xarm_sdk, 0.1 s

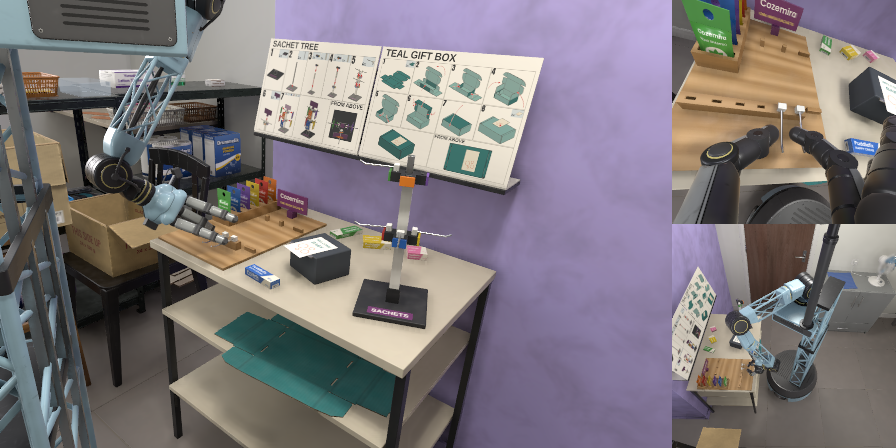R 250 441 72, 74 18 -64, 43 -87 25, 13, tips 0 -19 176, 30 124 157, 0 17 179, -30 124 157. Base. Camera 112 -694 552, 39 84 -37, 92 -39 7
arm.set_servo_cartesian([250.3, 441.5, 71.8, 158.5, -46.2, 42.4])
arm.set_gripper_position(70)
arm.move_thumb(0.0, -18.7, 176.0)
arm.move_index(30.3, 124.3, 157.3)
arm.move_middle(0.0, 17.1, 178.6)
arm.move_ring(-30.3, 124.4, 157.2)
base.move(0.0, 0.0, 0.0)

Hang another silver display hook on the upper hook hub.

arm.set_servo_cartesian([248.4, 443.3, 69.6, 159.4, -46.1, 42.2])
arm.set_gripper_position(72)
arm.move_thumb(0.0, -18.9, 176.0)
arm.move_index(30.3, 124.2, 157.6)
arm.move_middle(0.0, 17.4, 178.5)
arm.move_ring(-30.3, 124.5, 157.4)
